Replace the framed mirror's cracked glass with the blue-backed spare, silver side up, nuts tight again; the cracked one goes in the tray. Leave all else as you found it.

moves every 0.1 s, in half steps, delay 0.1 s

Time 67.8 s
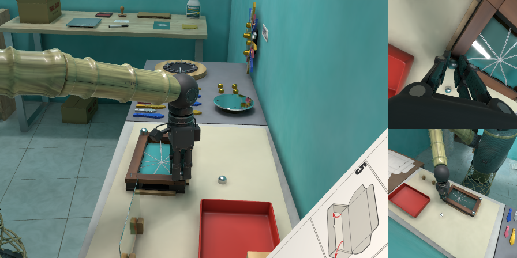C527 R497653490500600499467501594020e403562421

R501502503500394500500e512540472
R499502502500396500500
R499502502500396500500e512538477
R499502502500396500500
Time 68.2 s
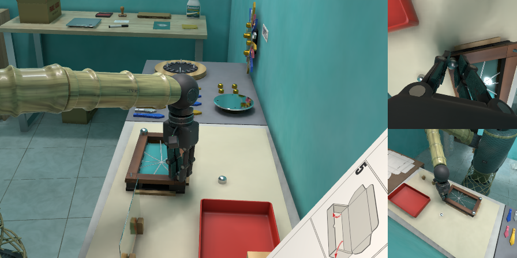C527 R497653490500600500409500541020e405570415

R499502502500394500500e511536481
R499502502499394502500
R499502502499396502500e509534485
R499502502500394500500
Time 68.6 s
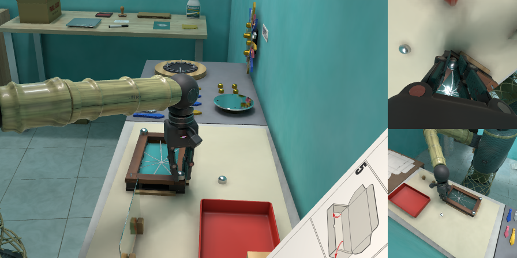C527 R497653490500600500407500464020e407577411

R499502502500394500500e507528488
R499502502500396500500
R499502502500396500500e507530488
R500502500500436500511
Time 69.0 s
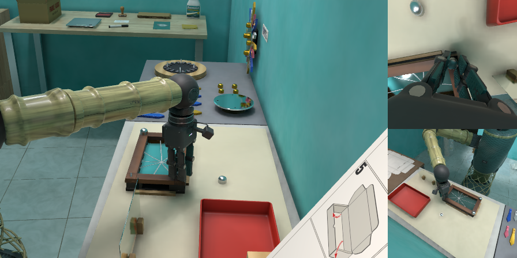C527 R497653490500600500461500408020e409583408

R499502502500518500500
R499500502500582500500e497480510
R498498503500602500500
R500500500502604501500e494476510
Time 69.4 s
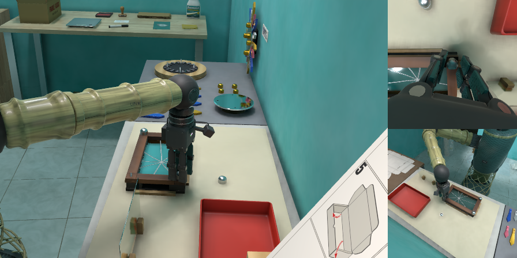C527 R497653490500600500459500409031e409583408

R500498500502604501500
R500498500500602500500e493474512
R499498502500604500500
R499500502500606500500e492470516
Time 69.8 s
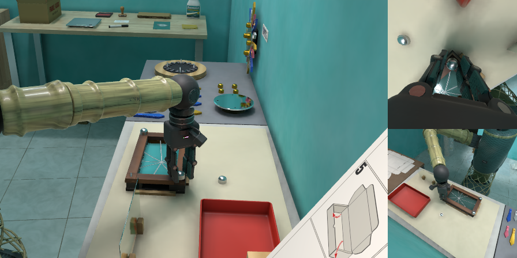C527 R497653490500600500406500465031e407577411

R500498500500606500500
R499500502500602500500e491470518
R499498502500604500500
R500500500500604500500e491468523
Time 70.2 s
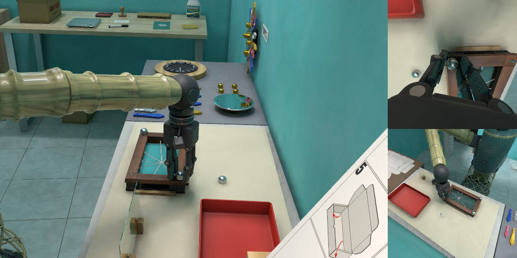C527 R497653490500600500410500543031e406570415

R500498500500606500500
R500500500500608500500e490464529
R499498502500608500500
R499498502500608500500e488462535
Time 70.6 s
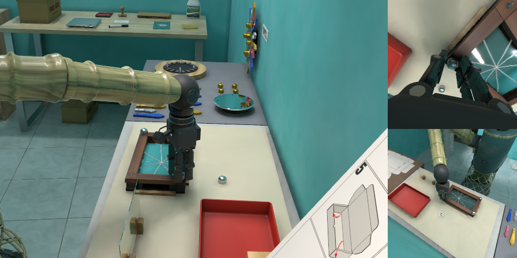C527 R497653490500600500460500592031e403562420

R500498500500610500500
R500498500501608498500e488462539
R501498503501608498500
R499498502500608500500e487464548
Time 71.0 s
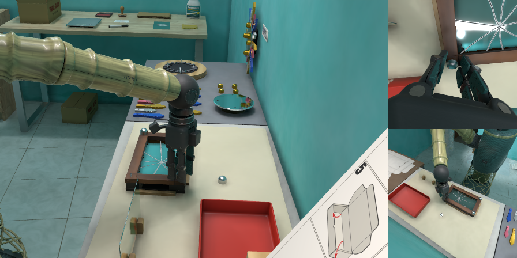C527 R497653490500600500550500586031e401554429

R499500502500608500500
R500500500500610500500
R500498500500608500500e487466560
R499498502500608500500
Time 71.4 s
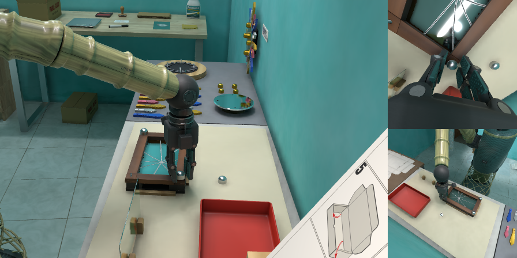C527 R497653490500600500598500521031e398545442

R500500500502610501500e487472564
R500498500500608500500
R500498500500570500500e491484546
R499498502500524500484
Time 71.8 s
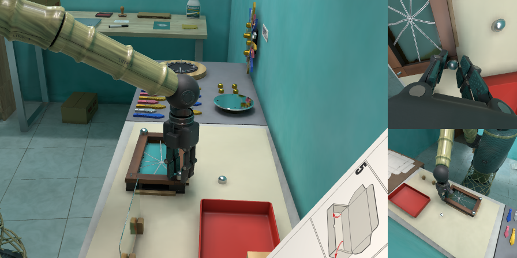C527 R497653490500600500581500441031e395539456

R501502498500468500500
R500502500498418499500e509520442
R499500502500394500500
R499500502500388500500
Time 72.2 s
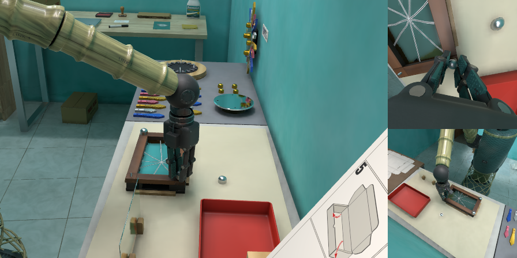C527 R497653490500600499590500457021e396540452

R499500502500388500500e515534429
R499500502500388500500
R499500502502390501500e516540435
R499500502502390501500
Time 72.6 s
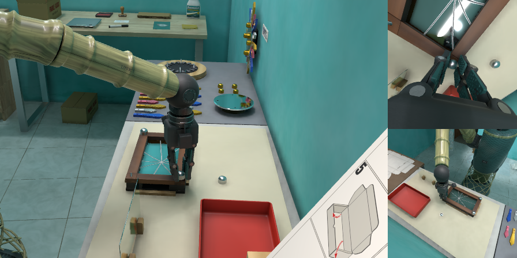C527 R497653490500600499596500528020e398547438

R499500502502390501500e514544446
R499500502500390500500
R499500502500390500500e514544454
R499500502500392500500
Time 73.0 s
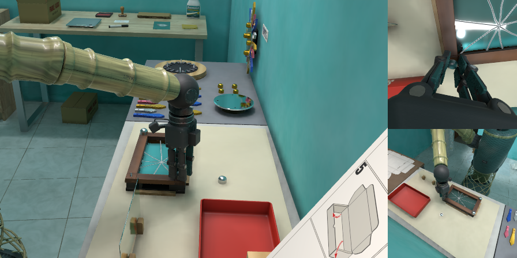C527 R497653490500600500532500595020e401556427

R499500502500390500500e514542462
R499500502500390500500
R499500502500392500500e513540471
R499500502500394500500
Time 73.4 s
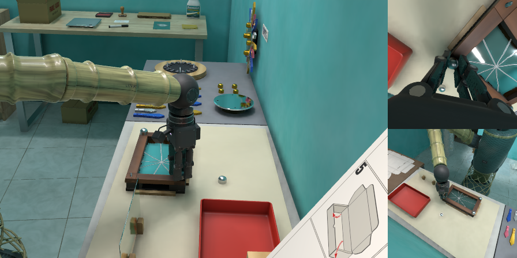C527 R497653490500600500452500587020e404564419

R499502502500396500500e512536477
R499502502500396500500
R499502502500396500500e511536478
R499502502500396500500
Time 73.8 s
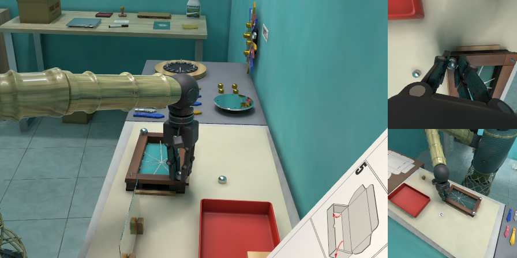C527 R497653490500600500403500526020e406572413

R499502502500394500500e510534483
R499502502500396500500
R499502502500396500500e508532486
R499502502500396500500
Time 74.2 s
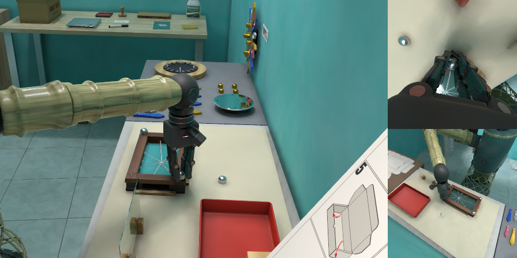C527 R497653490500600500414500449020e408579410

R499502502500396500500e509530489
R499502502498396499500
R499502502500408500500e507524492
R499502502499448502500
